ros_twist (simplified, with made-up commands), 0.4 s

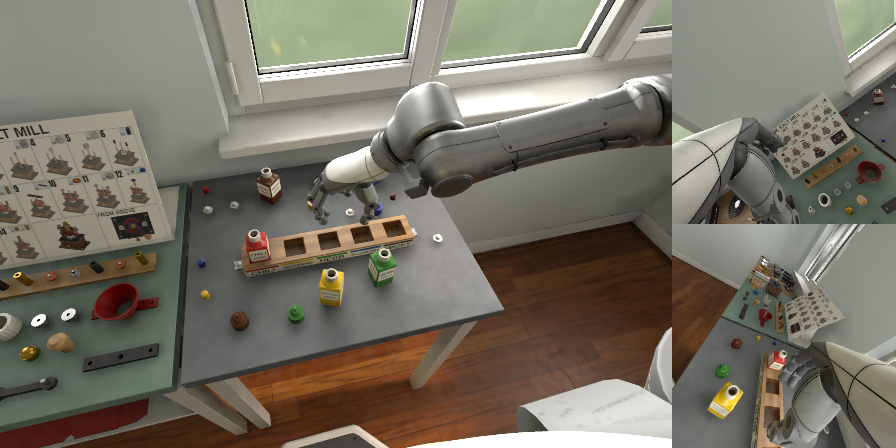R 501 -119 196, 1 -1 -100, 40 92 0, 56, tips 13 15 134, 26 87 136, 7 87 135, -11 43 71. L 440 515 481, 0 0 -100, -100 0 0, 104, tips 9 10 133, 25 -112 135, 7 -113 135, -11 -113 131. Base. Head -13 51. Camera 128 -16 656, 61 -14 -78, -23 -97 0

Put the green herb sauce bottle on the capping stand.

right_twist: {linear: {x: -0.062, y: -0.156, z: 0.024}, angular: {x: 0.01, y: 0.00, z: 1.07}}
right_gripper: {position: 0.056}
right_thumb: {thumb_x: 0.000, thumb_y: 0.000, thumb_z: 0.000}
right_index: {index_x: 0.000, index_y: 0.000, index_z: 0.000}
right_middle: {middle_x: 0.000, middle_y: 0.000, middle_z: 0.000}
right_ring: {ring_x: 0.000, ring_y: 0.000, ring_z: 0.000}
left_twist: {linear: {x: 0.000, y: 0.000, z: 0.000}, angular: {x: 0.00, y: 0.00, z: 0.00}}
left_gripper: {position: 0.104}
left_thumb: {thumb_x: 0.000, thumb_y: 0.000, thumb_z: 0.000}
left_index: {index_x: 0.000, index_y: 0.000, index_z: 0.000}
left_middle: {middle_x: 0.000, middle_y: 0.000, middle_z: 0.000}
left_ring: {ring_x: 0.000, ring_y: 0.000, ring_z: 0.000}
cmd_vel: {linear: {x: 0.000, y: 0.000}, angular: {z: 0.000}}
head: {pan: 0.00, tilt: 0.00}
